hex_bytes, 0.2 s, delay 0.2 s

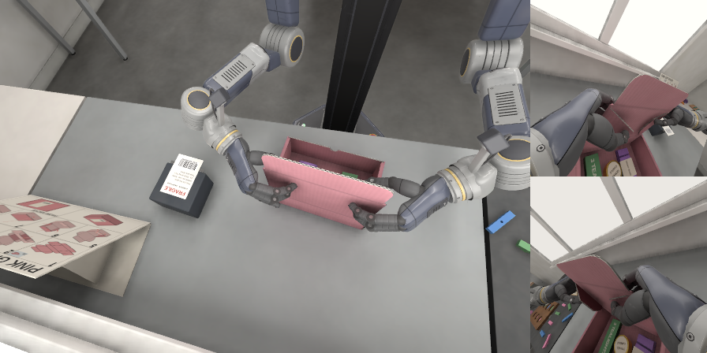R -3 483 186, 92 38 -12, -14 2 -99, 7, tips 16 35 121, 20 57 123, 5 58 122, -12 58 121, -28 88 109. L 123 483 150, -85 37 37, 39 -2 92, 29, tips 15 -24 124, 21 -69 124, 4 -67 125, -12 -67 122, -28 -68 109. Base. Camera 682, -11 92 38, 99 11 0

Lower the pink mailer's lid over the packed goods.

800800800800800800FFF80083E7ED7F97D27F680A7D27FE8007F37FE7FD812802800800800800800800E367FC7D87FC80081F7FA8008208018008107F97FF80D800800800800
